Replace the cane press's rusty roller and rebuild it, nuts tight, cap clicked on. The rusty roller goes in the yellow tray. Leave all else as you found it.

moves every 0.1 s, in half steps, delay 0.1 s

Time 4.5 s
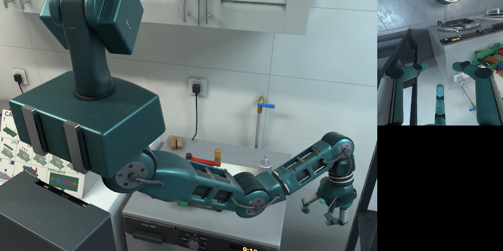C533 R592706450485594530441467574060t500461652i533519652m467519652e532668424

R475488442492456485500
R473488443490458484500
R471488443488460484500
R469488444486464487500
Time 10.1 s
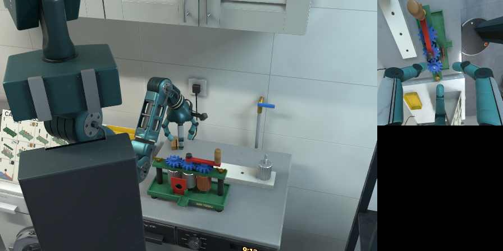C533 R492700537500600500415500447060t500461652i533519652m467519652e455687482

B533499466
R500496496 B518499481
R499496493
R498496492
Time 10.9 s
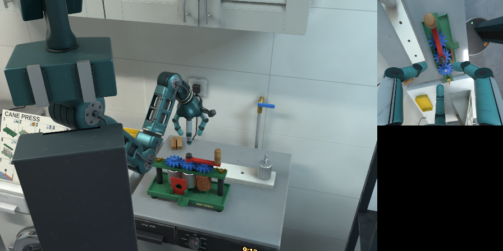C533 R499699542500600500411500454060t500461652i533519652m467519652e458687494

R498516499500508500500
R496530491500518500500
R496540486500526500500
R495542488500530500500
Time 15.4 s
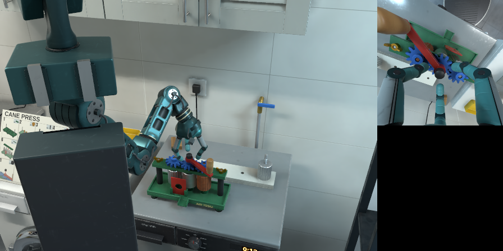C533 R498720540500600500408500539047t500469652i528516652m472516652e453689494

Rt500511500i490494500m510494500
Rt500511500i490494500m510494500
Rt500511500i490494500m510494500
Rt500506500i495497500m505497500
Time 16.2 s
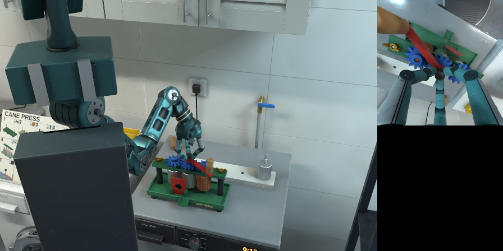C533 R498720540500600500408500539016t500483652i514508651m486508651e453689494

R500498500
Rt500526483
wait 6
R500496500
hold
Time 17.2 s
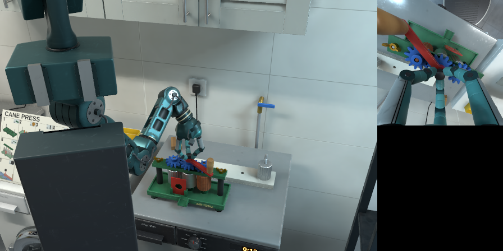C533 R498721540500600500408500539015t500484651i514508651m486508651e453689494

hold
R498500499
hold
R498500499
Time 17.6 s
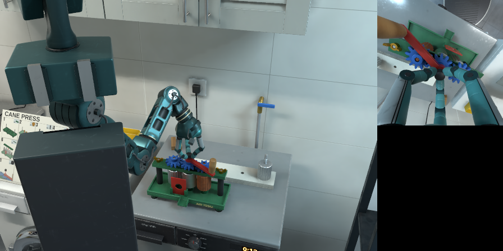C533 R498720540500600500408500539015t500484651i513508650m487508651e453689494

R500494500
R500490500
R500488500
R498492499i470482475m531481474
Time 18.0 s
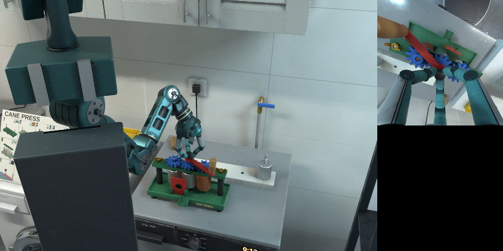C533 R498719540500600500408500539015t500484651i513508650m487508651e453689494

R500492500
R500494500
R500494500
R500494500
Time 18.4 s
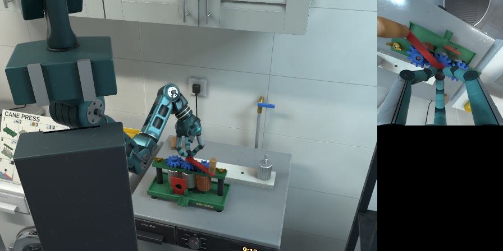C533 R498717540500600500408500539015t500484651i513508650m487508651e454689495

hold
hold
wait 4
R500502500
Ri470482475m531481473
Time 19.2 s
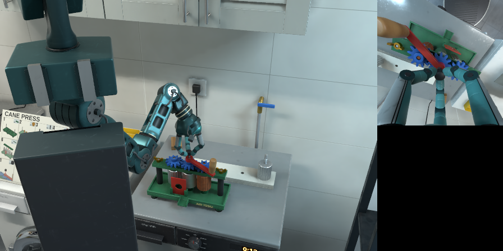C533 R498717540500600500408500539015t500484651i513508650m487508651e454688495

Ri470482475m531481473
Ri470482475m531481473
R498498499i470482475m531481473
R494490494500494500500i470482475m531481474
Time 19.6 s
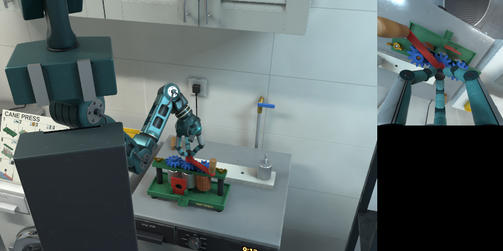C533 R498717540500600500408500539015t500484651i513508650m487508651e454689495

R485484490500486500500i470482475m531481474
R474490481500476500500i470482475m530481473
R466502475500468500500i470482475m530481473
R462510473500462500500i470482475m530481473
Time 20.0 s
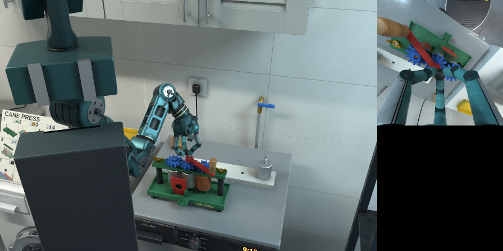C533 R494715538500600500404500528015t500484651i513508650m487508650e452690493

R464512474500460500500i470482475m530481474
R468512476499460502500i470482475m530481474
R469512478499460502500i470481475m530481474
R470512479500460500500i470481475m530481474
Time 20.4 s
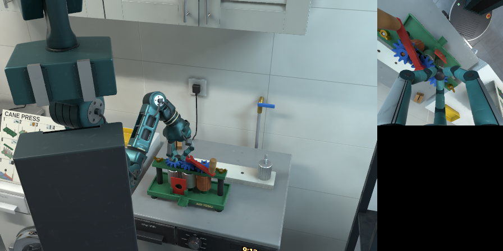C533 R486718532500600500400500497015t500484651i513508650m487508650e445697482

R469514478500460500500i470481475m530481474
R469514478500460500500i470481475m530481474
R467516477500460500500i470481475m530481474
R468520476502460501500i470481475m530480474
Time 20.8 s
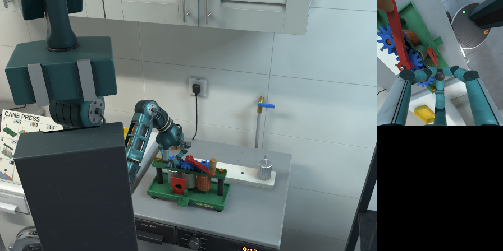C533 R480721527500600500405500469015t500484651i513508650m487508650e440700472

R466528475502462501500i470481475m530480475
R461542472502462501500i470481475m530480475
R457558470500466500500i470481475m530480475
R460580469500484500500i470481475m530480475
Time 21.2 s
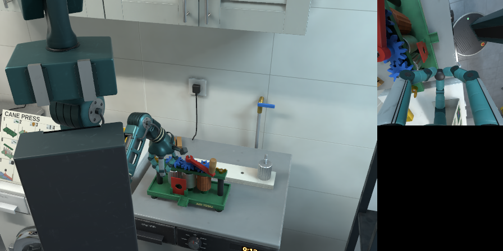C533 R473727523500600500415500447015t500484651i513508650m487508650e436702463

R468596476500506500500i470481475m530480474
R479598484500524500500i470481475m530480474
R489590494502534501500i471481475m530480475
R498584499502538501500i471481475m530480475
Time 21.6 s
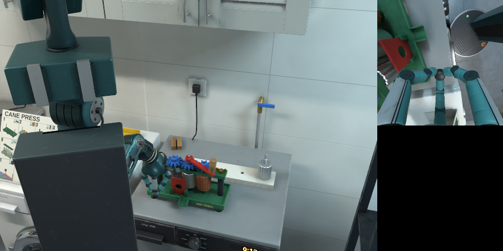C533 R467746518500600500412500452015t500484651i513508650m487508650e431703450

R500580500500538500500i471481475m530480475
R500570500500532500500i471481476m530480475
R500558500501524498500i471481476m530480475
R500544500i471481476m530480475
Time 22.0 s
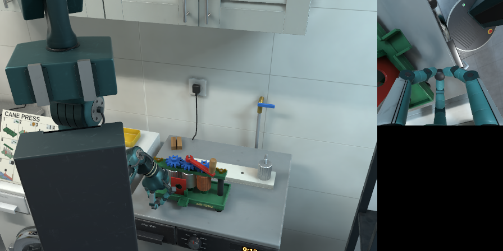C533 R467763518500600500403500477015t500484651i513508650m487508650e431703451

R500530500i471481476m530480475
R500516500i471481476m529480475
Ri471481476m529480475
Ri471481476m529480475
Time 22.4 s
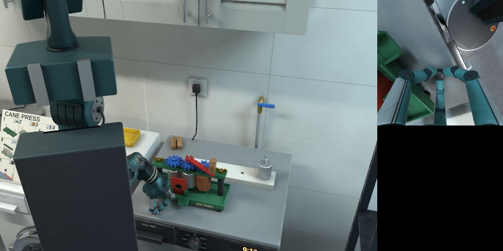C533 R467767518500600500402500478015t500484651i513508650m487508650e431703451

Rt500526483i471481476m529480475
Rt500521488i477485483m523484482
R500498500t500507497i491494496m509494496
Rt500499500i500500501m500500501
R500498500t500499500i501500500m499500500
R500496500t500499499i501501499m499501499
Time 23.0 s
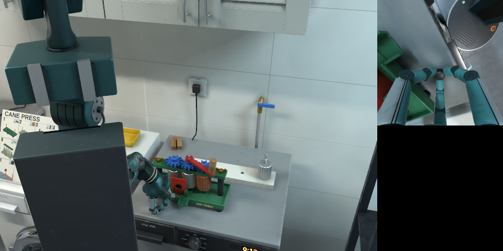C533 R467767518500600501403500478019t500481651i515509652m485509652e431703451

Rt500498500i501501499m499501499
R500496500t500494500i505503500m495503500
R500490500t500489501i511506501m490506501
R500482500t500491501i509505501
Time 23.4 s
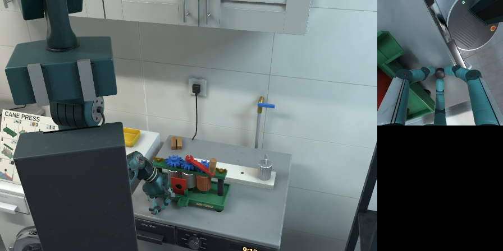C533 R467765518500600501403500478030t500475651i520511651m480511651e431703451

R500480500
R500482500
R500490500i501501501m499501501
R500496500
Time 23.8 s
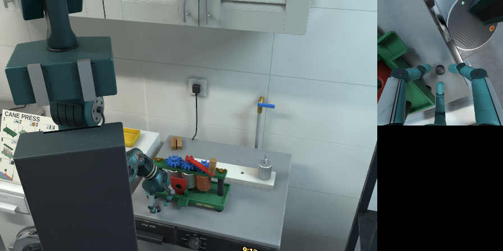C533 R467762518500600501403501478043t500470652i525515652m474515652e431703451

hold
hold
R500478500t500497500i502501500m498501500
R500454500t500491500i507504500m493504500
R500424500500498500500t500489500i509505500m491505500
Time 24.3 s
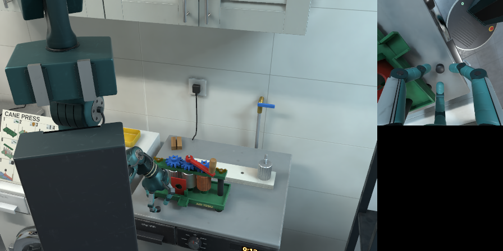C533 R467759518500600501402501478046t500469652i527515653m473516653e431703451

R502406501
R507394504500496500500i505503500
R513394509499496502500
R523398520497494501500
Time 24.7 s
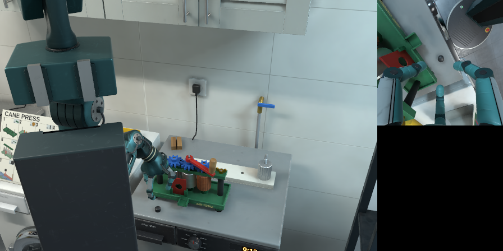C533 R468737519500600501403501475066t500459652i536521653m465520653e432703455

R535406528
R550416538498496499500
R562428545500496500500
R572440551500494500500
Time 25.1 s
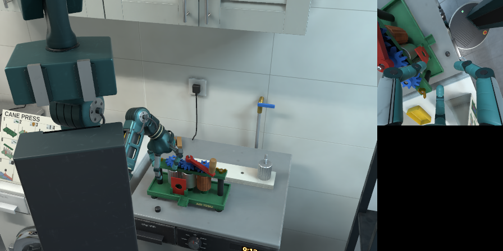C533 R478720526500600500404500472066t500459652i536521653m465520653e440700472

R578452554
R579466557500496500500
R575482555
R556502540500498500500
